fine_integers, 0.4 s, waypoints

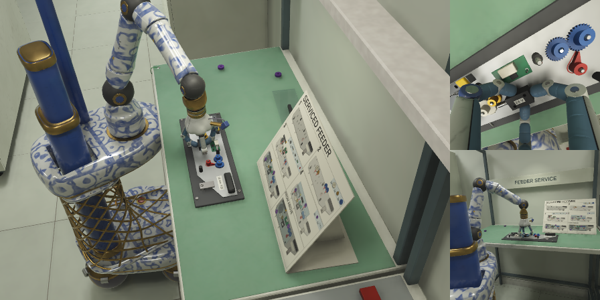R 189 -349 14, 3 2 -100, -99 -15 -3, 27, tips 0 -23 132, 17 8 132, -19 11 132. Base. Camera -354 -1441 1093, 37 64 -67, 83 -55 -7
18900,-34942,1420,-23618,20231,-163,2693,0,-2342,13207,1713,806,13152,-1919,1084,13234,0,0,0

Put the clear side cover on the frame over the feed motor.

18951,-34931,2207,-23625,20234,-152,3137,0,-2370,13196,2001,1053,13194,-2051,1118,13218,-11,-11,-1
